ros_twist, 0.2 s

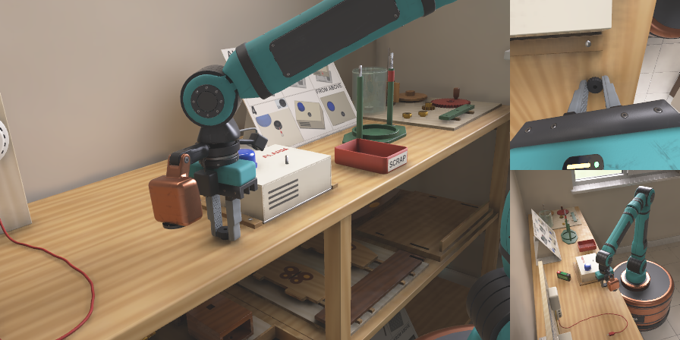R 499 210 16, 0 0 -100, -100 7 0, 26. Camera 84 771 358, 50 -80 -33, -86 -51 -6

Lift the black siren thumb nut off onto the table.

twist: {linear: {x: 0.000, y: 0.000, z: 0.000}, angular: {x: 0.00, y: 0.00, z: 0.00}}
gripper: {position: 0.000}
